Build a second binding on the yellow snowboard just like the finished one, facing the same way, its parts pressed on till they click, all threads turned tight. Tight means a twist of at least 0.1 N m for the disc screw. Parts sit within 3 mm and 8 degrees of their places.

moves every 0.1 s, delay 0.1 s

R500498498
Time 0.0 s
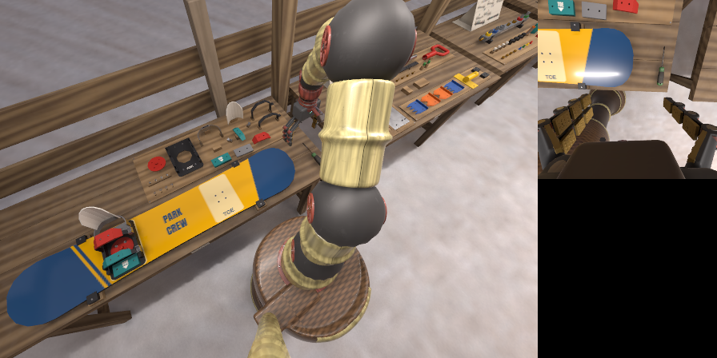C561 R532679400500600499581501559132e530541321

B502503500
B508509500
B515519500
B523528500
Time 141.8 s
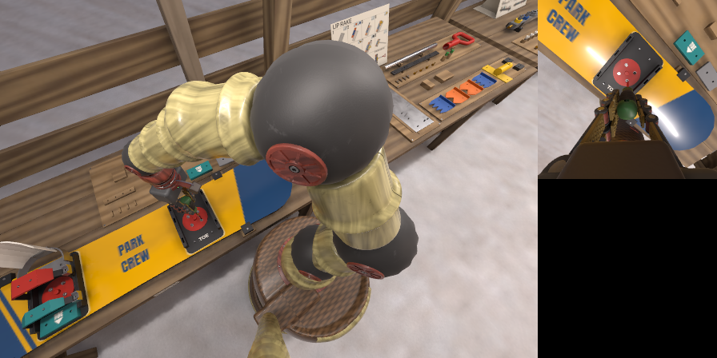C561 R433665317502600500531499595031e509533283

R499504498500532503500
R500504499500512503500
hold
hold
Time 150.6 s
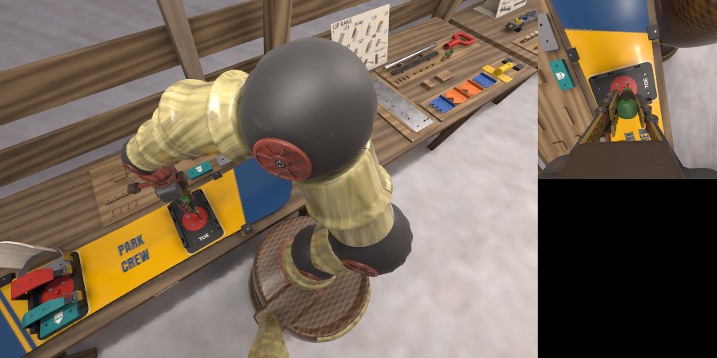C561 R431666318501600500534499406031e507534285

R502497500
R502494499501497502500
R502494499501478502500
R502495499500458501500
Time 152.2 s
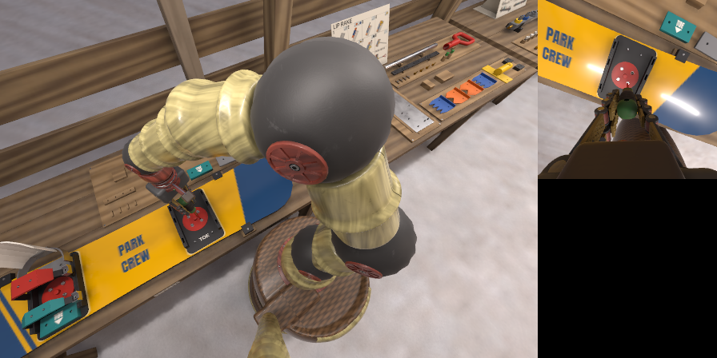C561 R432665317500600500547500588031e510533283

R502498501501447500500
R502498500501446500500
R501498501500446500500
R501498501500447500500
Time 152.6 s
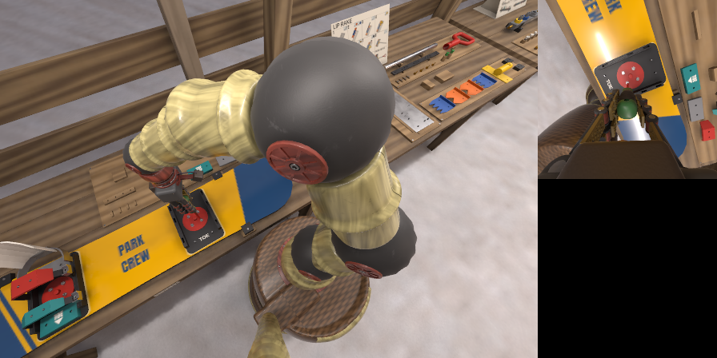C561 R433665317500600500470500595031e510533283

R501498501500447500500
R501498500501447500500
R501498500501447500500
R501498500501447500500
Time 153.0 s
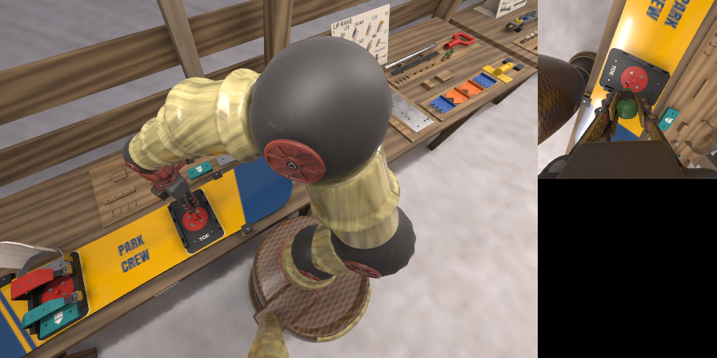C561 R433665317500600500411500545031e510533284

R501499501500446500500
R501499501500450500500e497503501
R501502500500469500500
R501504499500492500500
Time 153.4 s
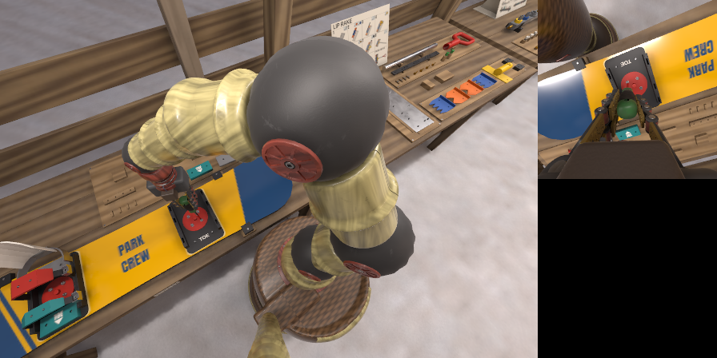C561 R432665318500600500405500469031e509533284

R502504499500520500500
R503504499500542501500
R503504499499553501500
R502504499499555501500
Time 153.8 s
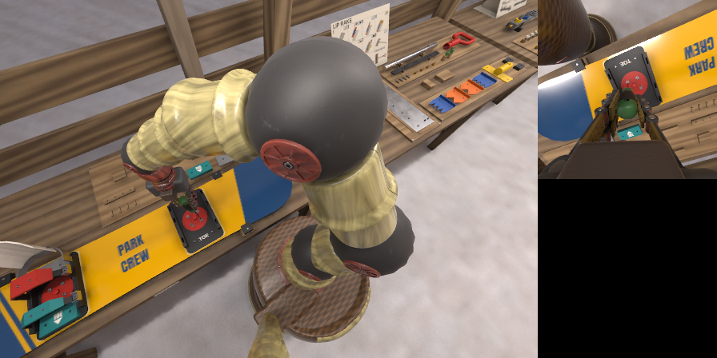C561 R432665318500600501401501490031e509533284

R501504499499555501500
R501504498499554501500
R501504498499554502500
R502504498500555502500
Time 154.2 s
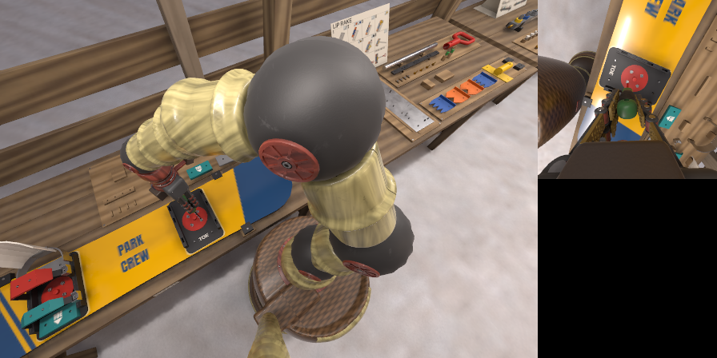C561 R432665318501600500423501564031e508533284

R502504498500555502500
R501504499500554502500
R501504499499554502500
R501504499500555502500
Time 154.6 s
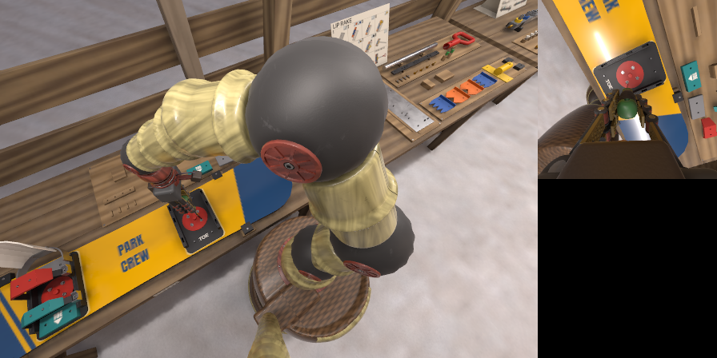C561 R432665317501600500492500600031e508533284

R501504498500555502500
R500504499500554502500
R500504499500554502500
R500504499500555502500
